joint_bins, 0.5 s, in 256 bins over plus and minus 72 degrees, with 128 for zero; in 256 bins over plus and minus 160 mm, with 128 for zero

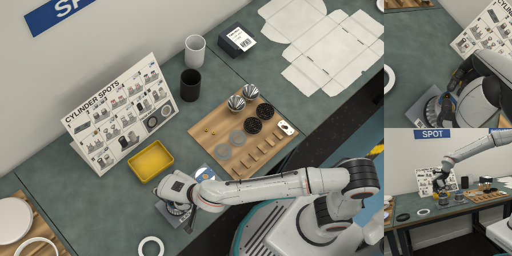R joints -44 2 109 -43 50 38, 508 352 91, -1 -1 -100, 99 17 -1, 7, tips 24 46 154, 25 87 156, 9 62 105, -14 57 94, -31 55 84. Torso joints 325. Base. Camera 214 678 1566, 26 -36 -89, -76 -65 4

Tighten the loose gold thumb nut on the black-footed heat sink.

142 127 130 188 111 39 12 128 128 128 128 128 128 128 128 128 128 128 128 128 128 128 128 128 128 128
